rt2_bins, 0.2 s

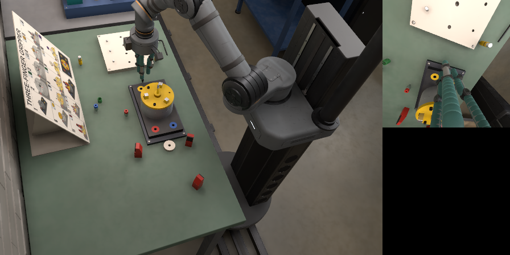R 402 -313 63, 1 0 -100, -46 -89 0, 26. Base. Camera 679 626 1138, -28 -49 -82, -93 33 12

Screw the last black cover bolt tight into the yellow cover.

0 128 128 126 127 128 158 204 128 128 128
